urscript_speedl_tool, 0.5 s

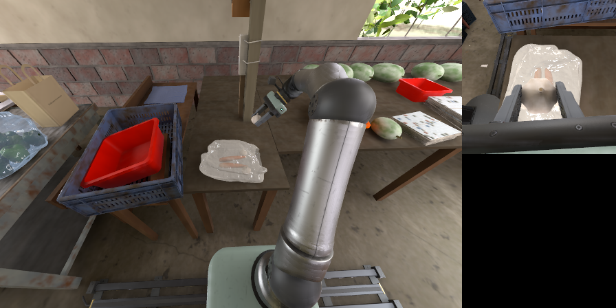R 112 399 570, -70 71 -12, -17 0 98, 46. Base. Camera 651, 0 74 68, 100 0 0

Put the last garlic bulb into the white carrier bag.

speedl(in_tool([0.000, 0.000, 0.000, 0.00, 0.00, 0.00]), a=5)
rq_move(171)
set_base([0.000, -0.019, 0.000])
